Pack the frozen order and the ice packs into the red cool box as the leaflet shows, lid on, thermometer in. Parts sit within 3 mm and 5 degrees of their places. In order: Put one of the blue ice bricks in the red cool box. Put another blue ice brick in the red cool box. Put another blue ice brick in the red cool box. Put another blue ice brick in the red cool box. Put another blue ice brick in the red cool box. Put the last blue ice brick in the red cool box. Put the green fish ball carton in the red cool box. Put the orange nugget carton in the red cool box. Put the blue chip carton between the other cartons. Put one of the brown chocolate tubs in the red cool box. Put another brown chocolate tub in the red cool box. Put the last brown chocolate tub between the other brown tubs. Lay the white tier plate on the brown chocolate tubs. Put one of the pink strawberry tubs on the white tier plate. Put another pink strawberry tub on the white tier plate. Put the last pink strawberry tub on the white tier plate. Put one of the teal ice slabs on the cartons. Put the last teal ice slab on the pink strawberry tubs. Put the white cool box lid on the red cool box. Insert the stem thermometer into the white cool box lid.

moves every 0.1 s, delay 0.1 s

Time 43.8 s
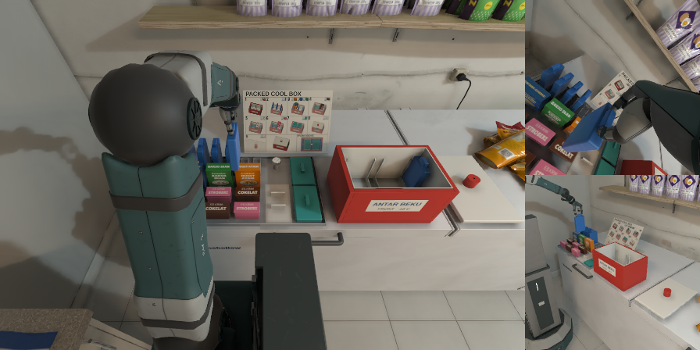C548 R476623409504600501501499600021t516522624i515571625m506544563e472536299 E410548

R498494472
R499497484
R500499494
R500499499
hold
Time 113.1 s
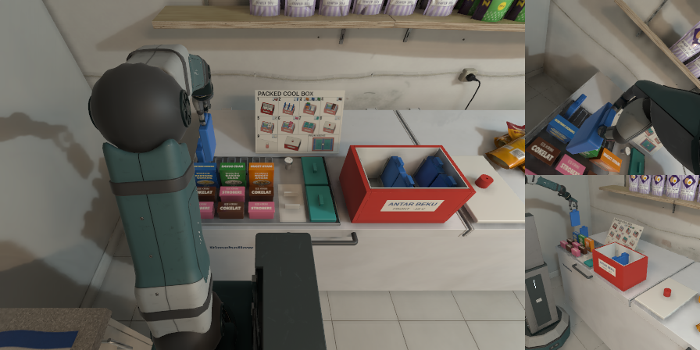C548 R453621421494600500500500600021t516523624i514571625m507545563e467540309 E410548

B469500500
B462500500
Rt501523493 B456500500
B450500500
B444500500
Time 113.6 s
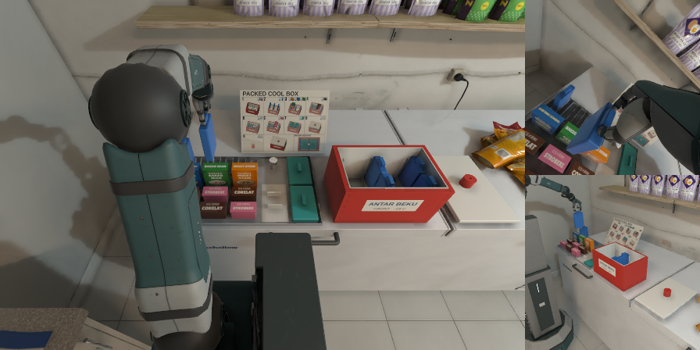C548 R453621421494600500500500600021t515523624i514571625m507545563e465540309 E410548

B439500500
B435500500
B432500499
B430500499
B428500500
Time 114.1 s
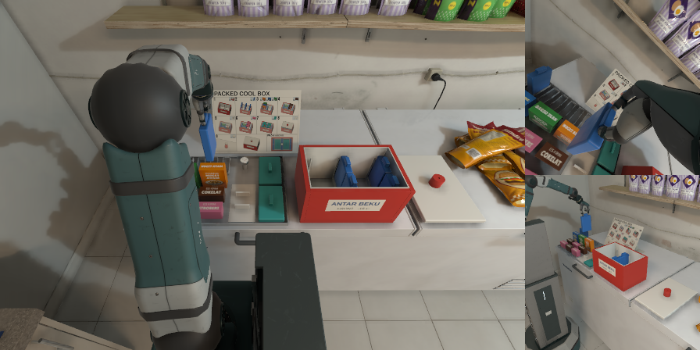C548 R453621421494600500500500600021t515523624i514571625m507545563e463540309 E410548

B428500500
B428500500
B429500500
B431500500
B435500500
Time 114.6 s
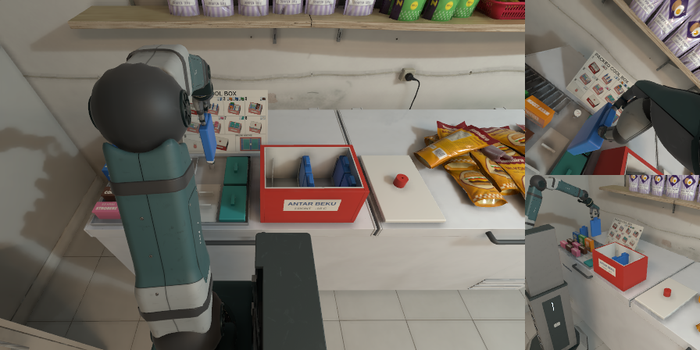C548 R453621421494600500500500600021t515523624i514571625m507545563e463540309 E410548

B439500500
B443500500
B448500500
B454500500
B461500500
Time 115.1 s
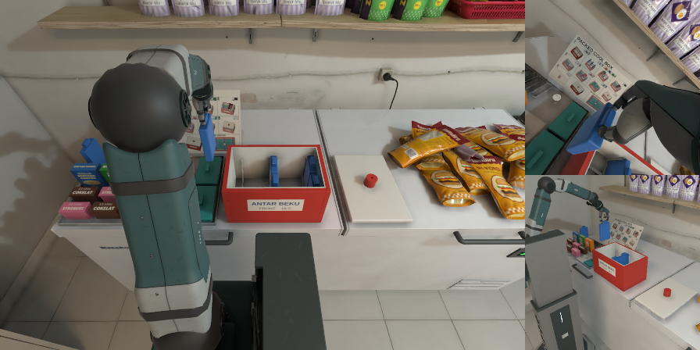C548 R453621421494600500500500600021t515523624i514571625m507545563e464540309 E410548

B468500500
B476500500
B483500499
B491500499
hold
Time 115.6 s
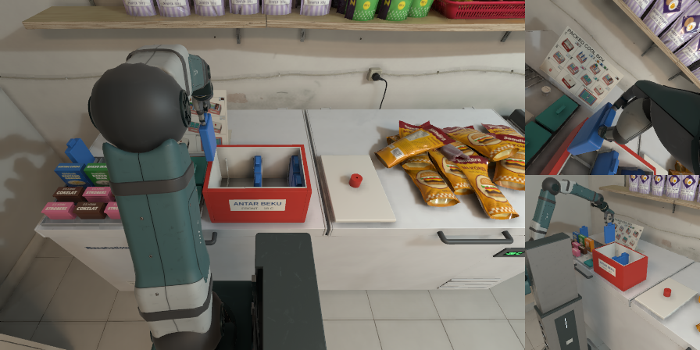C548 R453621421494600500500500600021t515523624i514571625m507545563e466540309 E410548

hold
hold
hold
hold
R505500499500500499500
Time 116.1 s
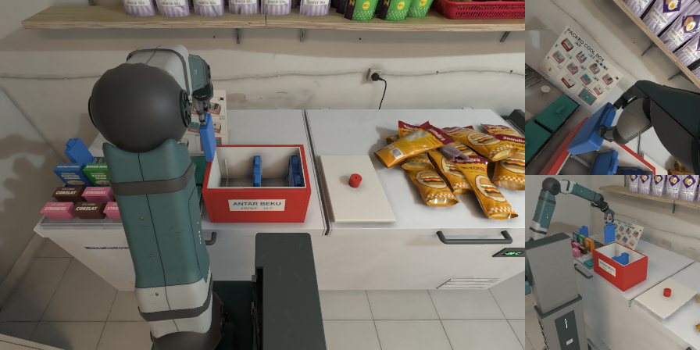C548 R453621421494600500500500600021t515523624i514571625m507545563e467540309 E410548

R511501499500500498500
R514501500500500498500
R515502500500499498500
R513505500500499498500
R510508499500500498500
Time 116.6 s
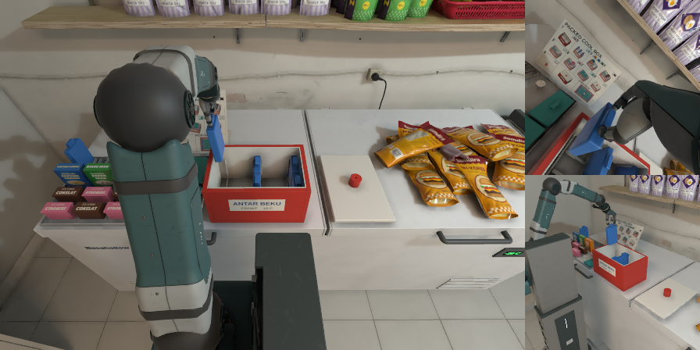C548 R459622421497600500499500600021t515523624i514571625m507545563e468540309 E410548

R505512499
R502513500
R499512500500500500500
R497511500
R496511499
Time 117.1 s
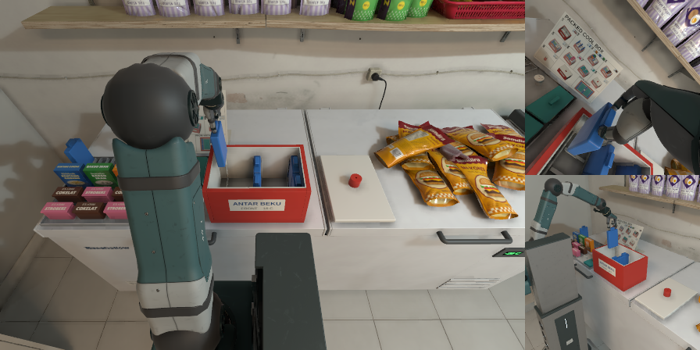C548 R460629421498600500499500600021t515523624i514571625m507545563e469541311 E410548

R496510499
R496508500500500501500
R496508500
R496510499
R497511499
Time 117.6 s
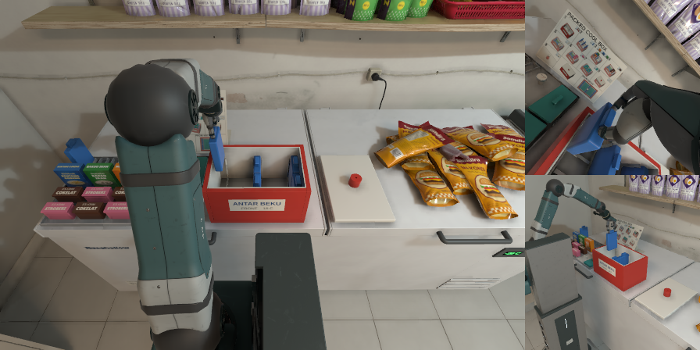C548 R458635421497600500499500600021t515523624i514571625m507545563e468542313 E410548

R499512500
R500512500
R500511499
R500510499
R500505500
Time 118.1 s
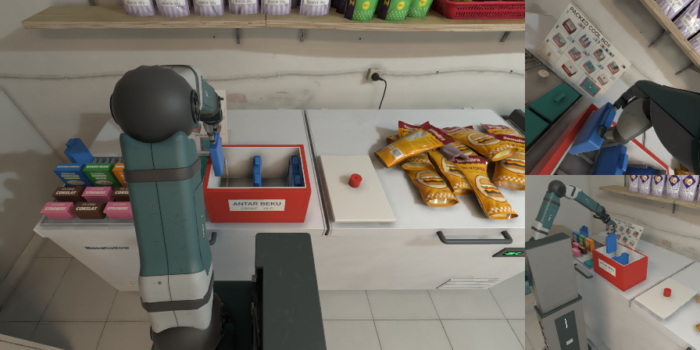C548 R458642421497600500499500600021t515523624i514571625m507545563e468544316 E410548

hold
hold
hold
hold
R501508500
R501520499
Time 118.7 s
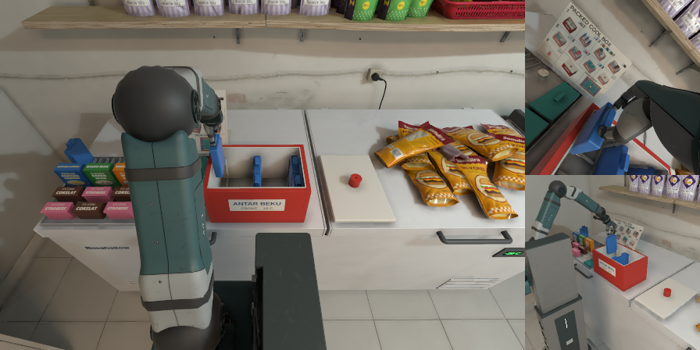C548 R458643421497600500499500600021t515523624i514571625m507545563e468544317 E410548

R501532500
R501539500
R501540500
R501536499
R500526499
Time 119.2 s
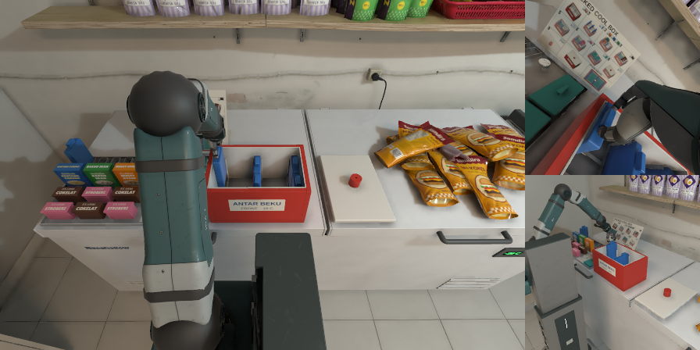C548 R458660421497600499499500600021t515523624i514571625m507545563e467550325 E410548

R500517499
R500512499
R501511499
R500506500
hold
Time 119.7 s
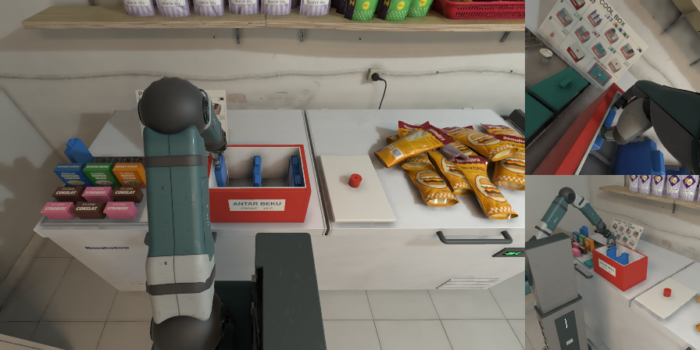C548 R458671421497600500499500600021t515523624i514571625m507545563e467555331 E410548

hold
hold
R500499500500500500500
hold
hold
hold
R500499500
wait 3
R500500500t500517496i503483496
Rt500505499i501495499
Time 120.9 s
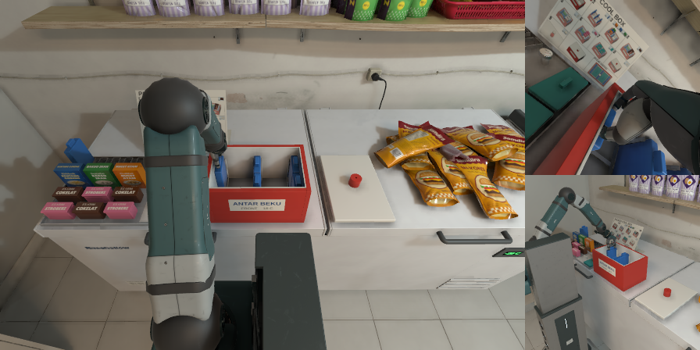C548 R458671421497600500499500600021t515522624i514571625m507545563e467555331 E410548

Rt500499500i500501500
Rt500497500i499503500
Rt500494500i499505500m500500501
Rt500490500i500511500m500499505
Ri501508500m500500506
Rt500496500m500500506
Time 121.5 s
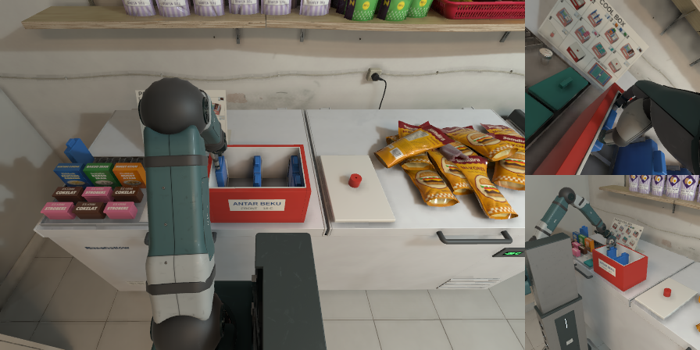C548 R458671421497600500499500600033t515514624i514580625m507544566e467555331 E410548

Ri501500500m499500506
Rm499499505
R500498500
R500493500i500501500m500500502
R501487500
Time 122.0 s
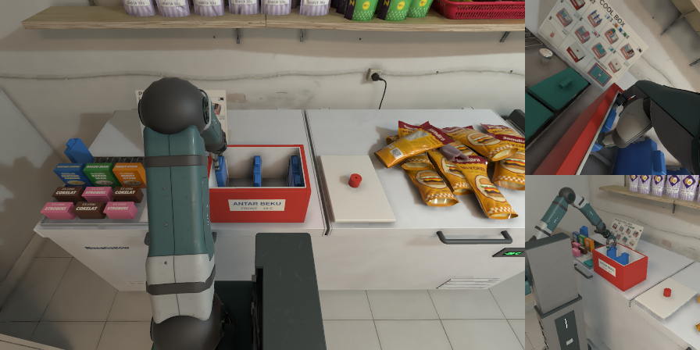C548 R458670421497600500499500600036t515512624i515581625m506543573e467555331 E410548

R501478500
R500471501
R497472506
R492478513499500501500
R486487525499500502500
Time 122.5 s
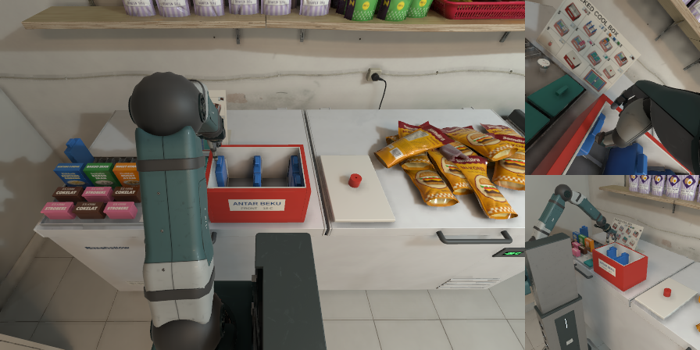C548 R457658423497600500499500600036t515512624i515582625m506544574e467550326 E410548

R481494536500500502500
R478497542500500502500
R476497544500500503500
R476497543501500503500
R479498539
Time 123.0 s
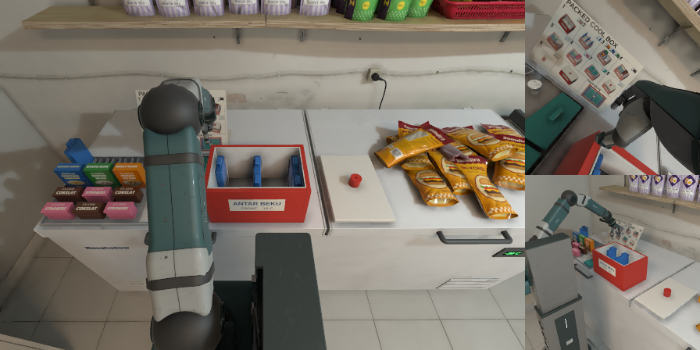C548 R446654443492600499499501600036t515512624i515582625m506544574e464560335 E410548

R484499530501500502500
R489499519
R495499509
hold
hold
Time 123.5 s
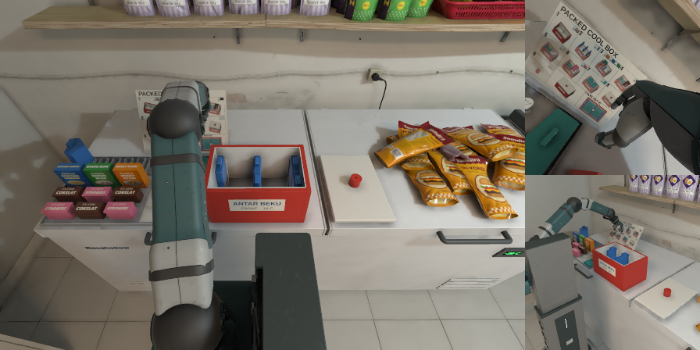C548 R440654455490600499499501600036t515512624i515582625m506544574e460571344 E410548

hold
hold
B504500500
B512500500
B520500500
B527500501
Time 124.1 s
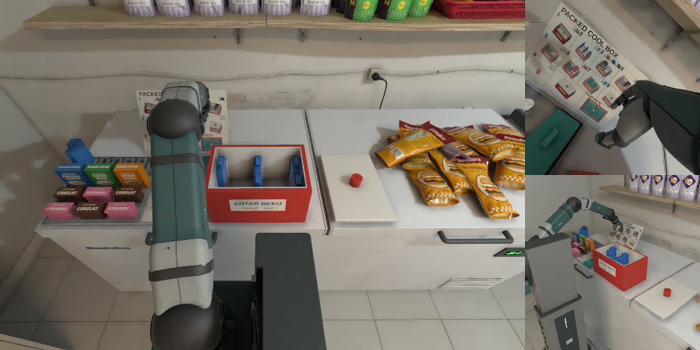C548 R440654455490600500499500600036t515512624i515582625m506544574e459571344 E410548

R499500500 B534500501
B542500501
B548500501
B554500501
B559500501
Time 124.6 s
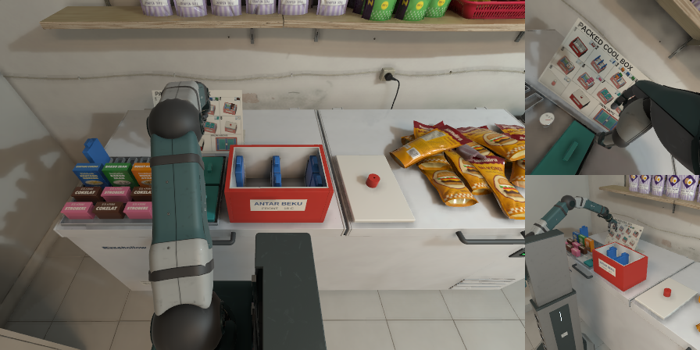C548 R440654455490600500499500600036t515512624i515582625m506544574e460571344 E410548

B563500501
B566500501
B569500502
B571500502
B572500502
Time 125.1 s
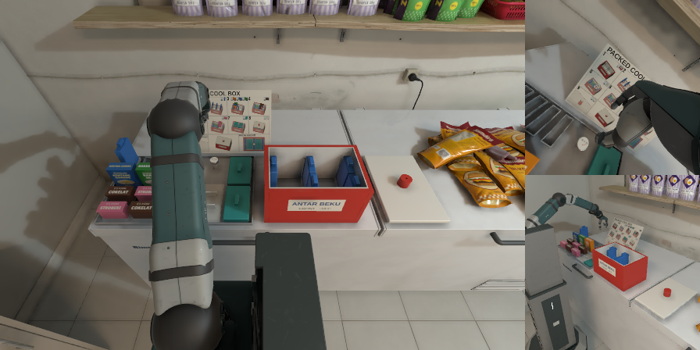C548 R440654455490600500499500600036t515512624i515582625m506544574e460571344 E410548

B572500501
B571500501
B570500501
B567500501
B564500501
